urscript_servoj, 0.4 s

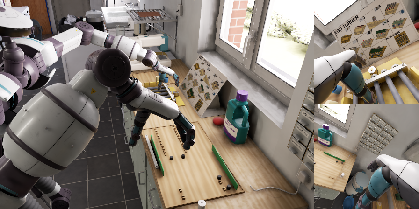R joints 97 73 -46 112 78 -94 34, 621 -423 479, 0 0 -100, 100 0 0, 119, tips 21 -14 152, 30 130 154, 6 130 155. L joints 115 74 -120 83 67 -32 43, 743 659 84, 7 0 -100, -96 -28 -7, 118, tips 23 11 153, 30 -127 154, 5 -127 155. Torso joints 523. Base. Camera 587 -962 922, 4 85 -52, 100 -4 1
servoj([1.6983, 1.2655, -0.8031, 1.9477, 1.3640, -1.6360, 0.5877]) # right
rq_move(0) # right
set_thumb([0.021, -0.014, 0.152]) # right
set_index([0.030, 0.130, 0.154]) # right
set_middle([0.006, 0.130, 0.155]) # right
servoj([2.0029, 1.2992, -2.0976, 1.4557, 1.1745, -0.5670, 0.7537]) # left
rq_move(2) # left
set_thumb([0.023, 0.011, 0.153]) # left
set_index([0.030, -0.127, 0.154]) # left
set_middle([0.005, -0.127, 0.155]) # left
set_torso([0.523])
set_base([0.000, 0.000, 0.0000])

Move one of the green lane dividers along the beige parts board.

set_thumb([0.021, -0.013, 0.152]) # right
servoj([2.0072, 1.3020, -2.0952, 1.4605, 1.1742, -0.5735, 0.7528]) # left
rq_move(0) # left
set_thumb([0.022, 0.012, 0.153]) # left
set_index([0.030, -0.126, 0.154]) # left
set_middle([0.005, -0.128, 0.154]) # left
set_base([0.000, 0.000, 0.0001])
